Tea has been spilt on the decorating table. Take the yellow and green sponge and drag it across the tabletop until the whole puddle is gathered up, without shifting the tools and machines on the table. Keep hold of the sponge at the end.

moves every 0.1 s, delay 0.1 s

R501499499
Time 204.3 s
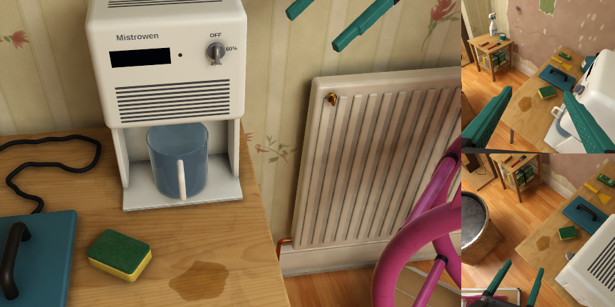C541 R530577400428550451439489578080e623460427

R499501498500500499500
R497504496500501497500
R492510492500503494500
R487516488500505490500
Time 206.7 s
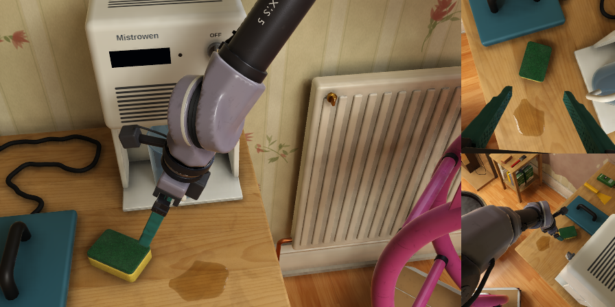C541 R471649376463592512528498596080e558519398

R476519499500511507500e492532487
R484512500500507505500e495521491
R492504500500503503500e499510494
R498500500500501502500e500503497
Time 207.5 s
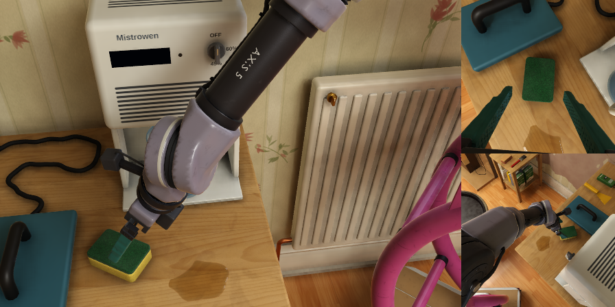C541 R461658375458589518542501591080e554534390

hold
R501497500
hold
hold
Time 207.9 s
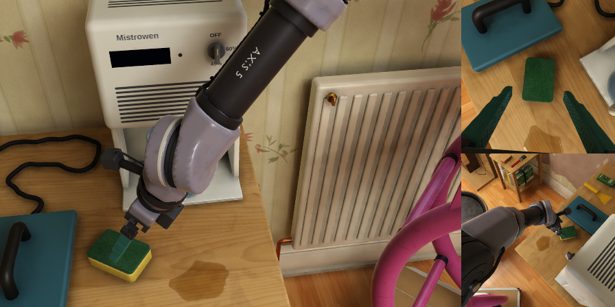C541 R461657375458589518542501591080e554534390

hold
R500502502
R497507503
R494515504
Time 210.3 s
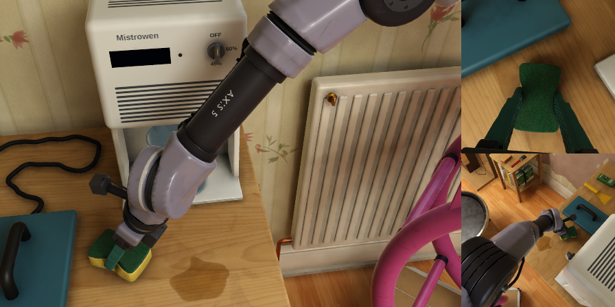C541 R454674379458589518541501591045e548553394

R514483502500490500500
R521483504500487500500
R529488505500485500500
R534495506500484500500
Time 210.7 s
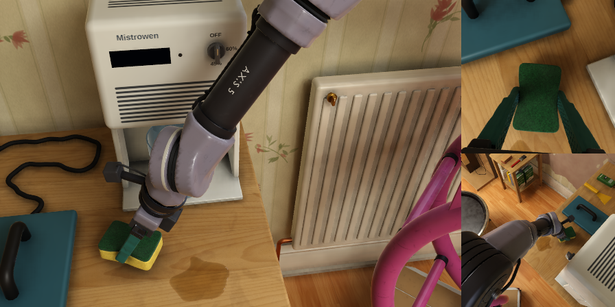C541 R460668381455589511526501597057e550542396

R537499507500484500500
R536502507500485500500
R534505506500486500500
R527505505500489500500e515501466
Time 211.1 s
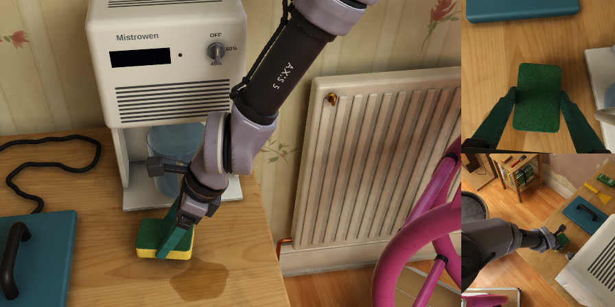C541 R475669384454589500503501600063e556531387

R518504504500492500500e508503482
R509502503500496500500e504502491
Re502502495
R502499500
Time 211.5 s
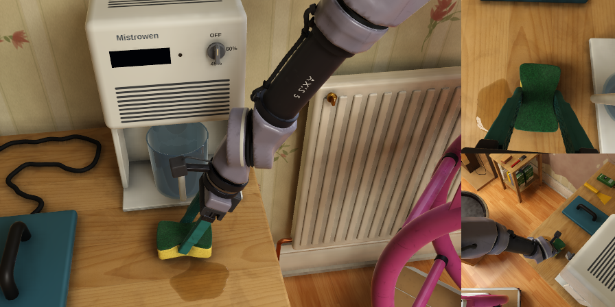C541 R482671385454589496492501600045e561532376

hold
hold
R500499499
R501503497
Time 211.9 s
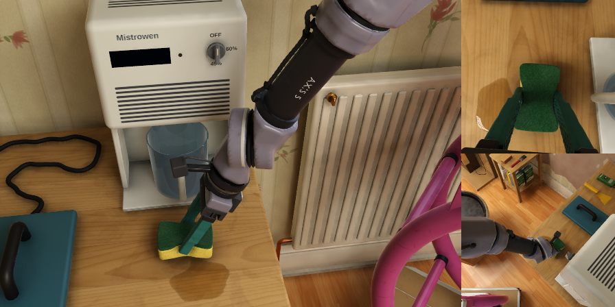C541 R482671385454589496493501600045e561532376

R501507494
R502510490
R502509486
R502505479
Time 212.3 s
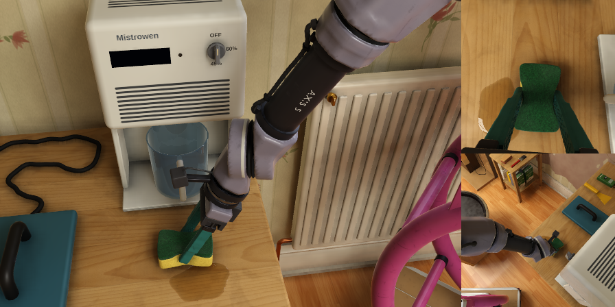C541 R482674382454589496493501600045e561535374

R503502472
R503501469
R504501468
R504500468
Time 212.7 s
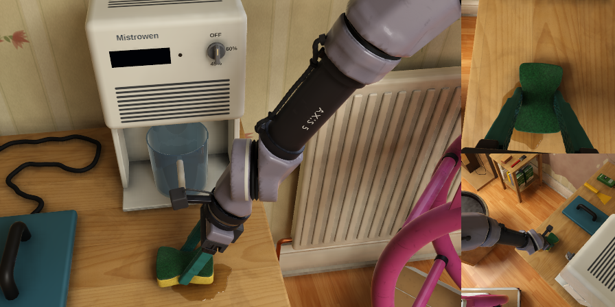C541 R483675371454589496493501600045e563536370

R505500469
R512500475
R520500481
R526501492
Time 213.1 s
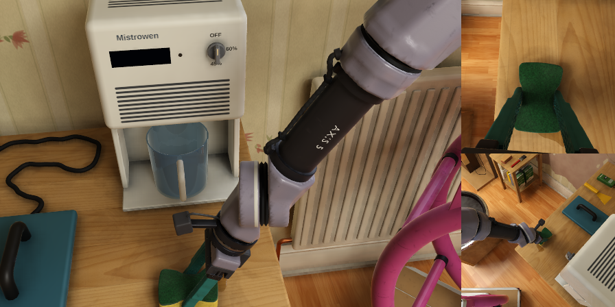C541 R486675360454589496493501600045e566536365

R527501505
R519500518
R509500527
R503501531
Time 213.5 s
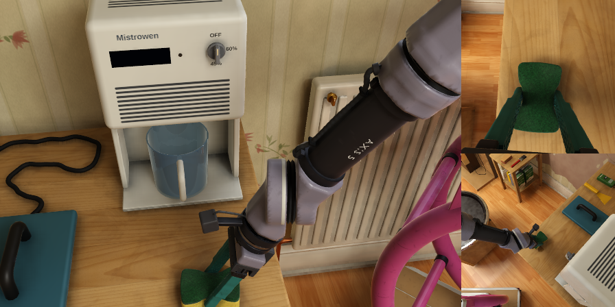C541 R494675364454589496493501600045e574536355

R501500532
R500500532
R499500532
R499498529
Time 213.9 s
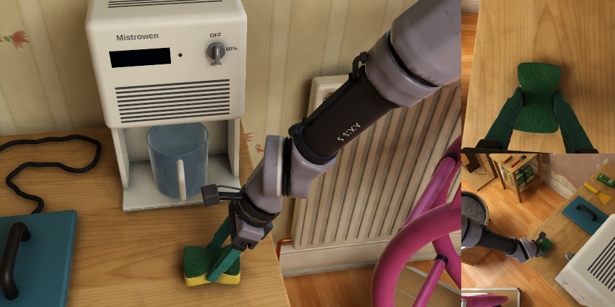C541 R494675376454589495493501600045e572537357

R500494526
R502485518
R505476508
R513471497
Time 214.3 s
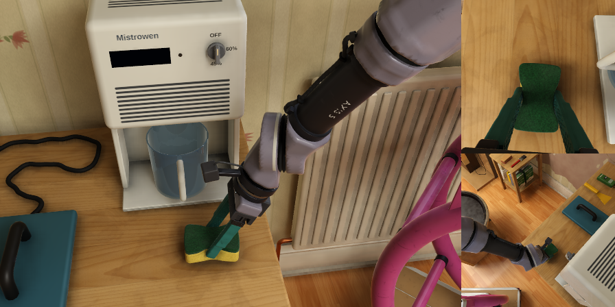C541 R494671385454589496493501600045e570535361

R519471490
R518477489
R512484493
R506492497
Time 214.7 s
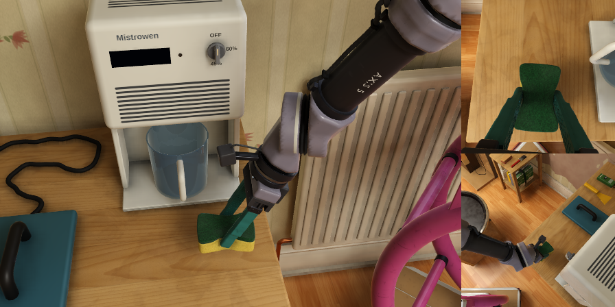C541 R500661382454589496493501600045e576524360

hold
hold
hold
hold
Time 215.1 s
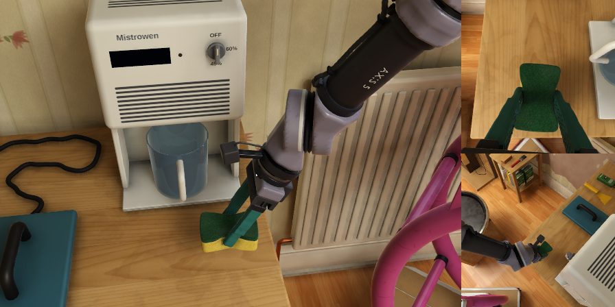C541 R501660381454589496493501600045e577522359

hold
hold
hold
hold
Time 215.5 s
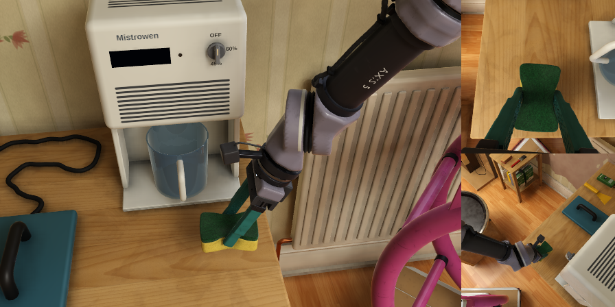C541 R501660381454589496493501600045e577522359

hold
hold
hold
hold
